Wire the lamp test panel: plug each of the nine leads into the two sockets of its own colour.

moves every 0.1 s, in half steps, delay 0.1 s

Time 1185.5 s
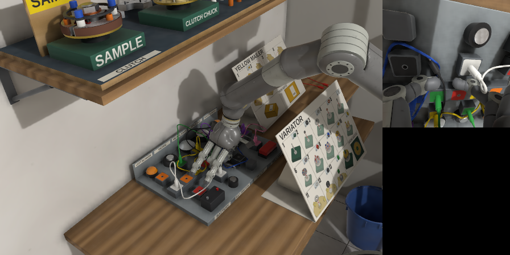C534 R512712502476597497440483422022t500477658i530625657m500522660r470625657e584588445

Rt500499501
hold
hold
Rt500505500m500495500
hold
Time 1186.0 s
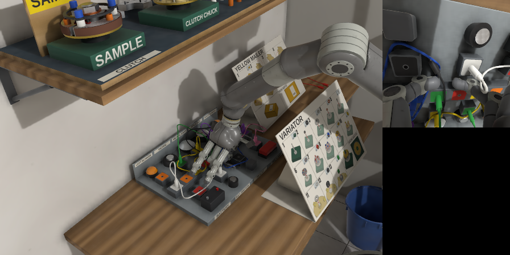C534 R512712502476597497440483422021t500477658i530625657m500521660r470625657e584588445

hold
Rt500504500m500495500
Rt500503500m500495500
Rt500503500m500495500
Rt500504500m500495500
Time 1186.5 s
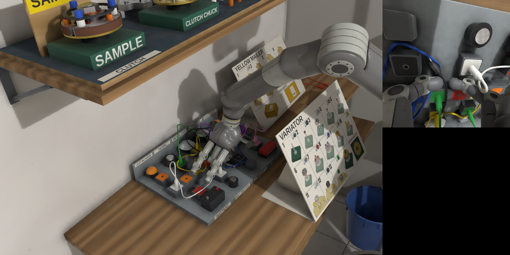C534 R512712502476597497440483422008t500482658i530625657m500514660r470625657e584588445

Rt500504500m500495500
Rt500504500m500495500
Rt500505500m500495500
Rt500505499m500494499
Rt500505499m500494499
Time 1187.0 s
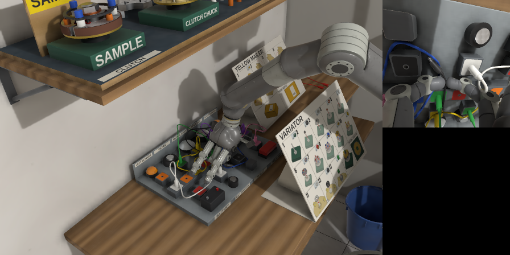C534 R512712502476597497440483422000t500486659i530625657m500510661r470625657e584588445

Rt500502498i500499501m500496498
Rt500504497i500495504m500493496r500497502
Rt500506496i500493506m500490494r500493506
Ri500493506r500492507
R500496500i500492506r500492506
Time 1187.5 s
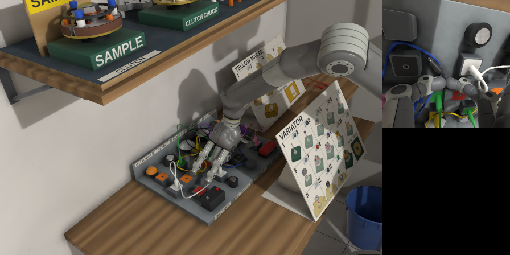C534 R512712502476597497440483422000t500487658i530619662m500507660r470619662e584588445

R500492500i500492506r500492506
R500486500i500492506r500492506
R500482500i500492505r500492505
R500478500i500492505r500492505
R500478500i500492505r500495503
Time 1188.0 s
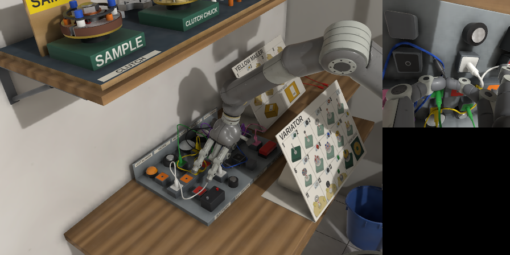C534 R512709502476597497440483422000t500487658i530608669m500507660r470608670e585587445

R500482500i500492504r500494503
Rr500494503
Ri500496502
Ri500495502r500495502
Rr500495502
R502490500502500502500t500507496m500489494
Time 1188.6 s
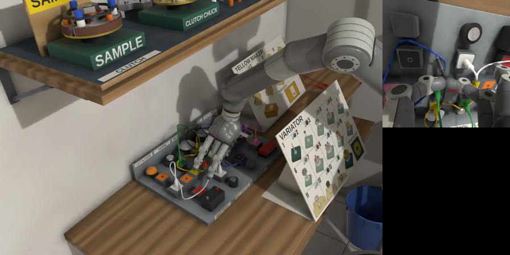C534 R512706502476597497440483422000t500487658i530599675m500507660r470600674e587585445

R504474498506498505500m500489493r500497501
R506458499512498505500
R508450497514498505500t500507496
R510446499514494505500
R518448504516490505500
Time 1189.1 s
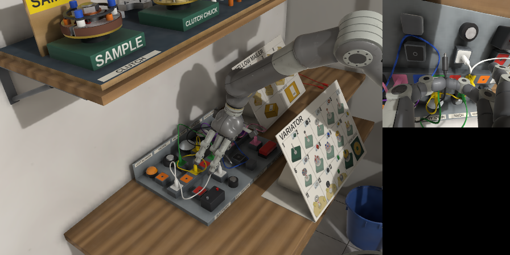C534 R513698502472596504442486420000t500488658i530595676m500506660r470595676e593579440

R521450508515484507500
R525452510515476509500
R531458517517468512500
R536464522517464512500
R540470526515464507500
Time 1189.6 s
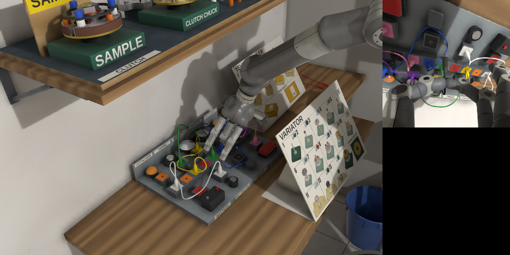C534 R519684504462592511460494409000t500488658i530595676m500506660r470594676e607568439

R542478528514464501500
R530488521510474499500
R513496509504488498500
R502500502
hold
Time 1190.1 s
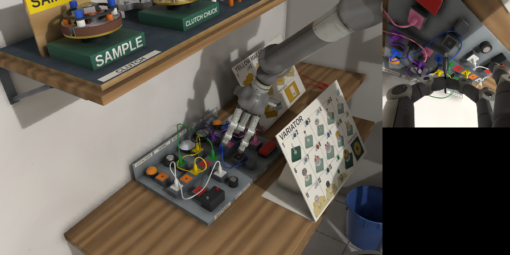C534 R528679510456589510485504401000t500488658i530595676m500506660r470594676e617561447

hold
hold
hold
R519496516507486495500
R537494532511472489500
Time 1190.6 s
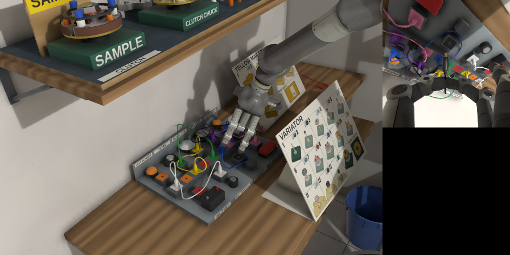C534 R527679510456589510485504401000t500488658i530595676m500506660r470594676e617561447

R547496539511466487500
R544502540511464487500
R543510538513464487500
R543516538511466487500
R543522536507470489500
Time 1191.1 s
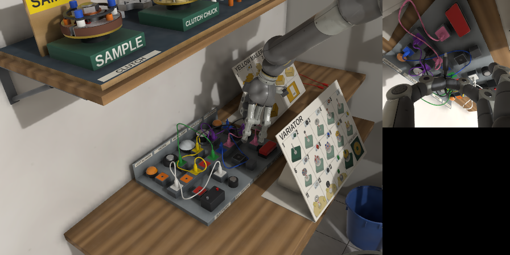C534 R540680521465593508521516404000t500488658i530595676m500506660r470595676e617561454

R539526536503474488500
R539532534501478488500
R535536533499482488500
R533538531497482490500
R531540531497482490500
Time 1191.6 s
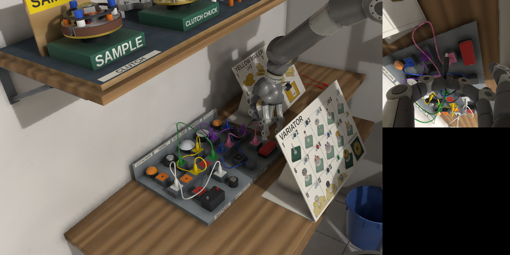C534 R551688531474597502545514412000t500488658i530595676m500506660r470594676e610565462

R531540529497482490500
R530538527499482490500
R526532523499486492500
R518524518499490494500
R509514509500494496500
